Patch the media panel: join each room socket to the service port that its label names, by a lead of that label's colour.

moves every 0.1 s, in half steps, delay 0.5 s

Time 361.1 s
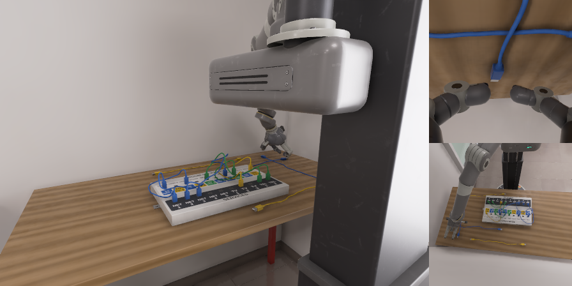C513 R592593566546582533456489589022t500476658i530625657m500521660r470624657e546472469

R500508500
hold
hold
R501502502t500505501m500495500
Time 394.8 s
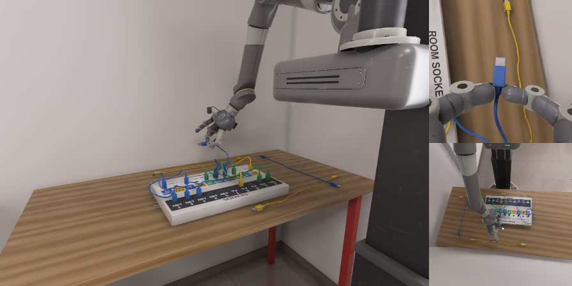C513 R491559514441580510470466589007t500482659i530602673m500512660r470607671e550418463

R494490472508492501500
R495494484504494499500t500517489m500474483r500501499
R497498492t500515490i500499500m500477485
Rt500512492i500496502m500482489r500499500
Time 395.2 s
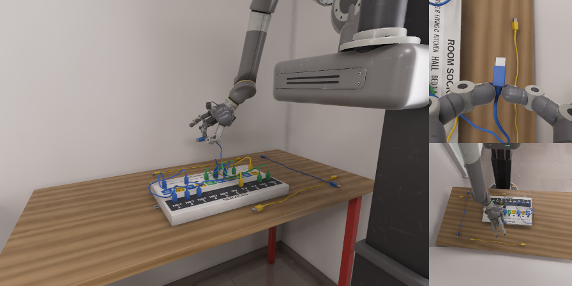C513 R489553503439578514459455579007t500482659i530596676m500512660r470606671e550409458

Rt500509494m500487492
Ri500499500r500504498
Ri500501499
B498500500
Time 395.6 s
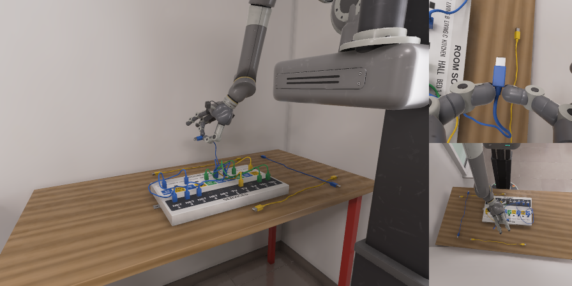C513 R488552500439578514457452576007t500482659i530594677m500512660r470604673e550407456

B490500500
R502498499i500502499r500504497 B477500500
B464500500
B453500500
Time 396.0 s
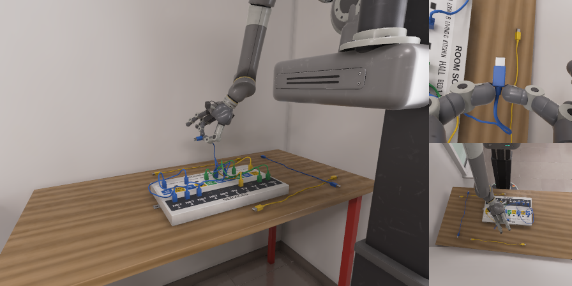C513 R488552500439578514457452576007t500482658i530592677m500512661r470602674e550407456

B446500500
B441500500
B438500500
B438500500
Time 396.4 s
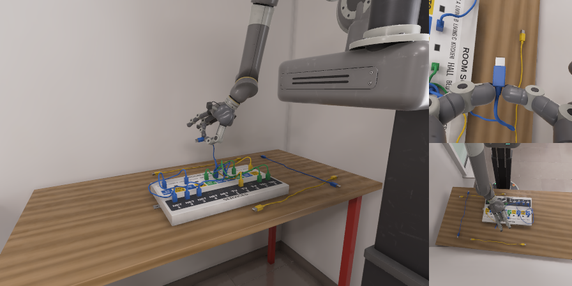C513 R492552492439578514456453577007t500482658i530594676m500512661r470603673e554407448

B443500500
B451500500
B460500500
B472500500
